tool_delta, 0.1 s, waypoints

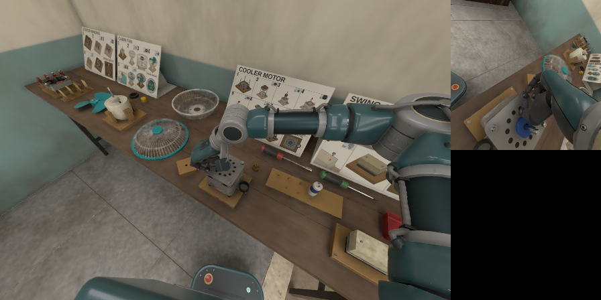R -57 447 293, 13 99 2, -98 12 16, 6, tips 17 32 106, 18 63 108, 7 42 70, -10 41 61, -22 39 56. Base. Camera 563, 0 76 65, 100 0 0

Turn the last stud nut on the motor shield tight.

R501501500500500454501i500500500m500501503r500499505l501500503 B500500500
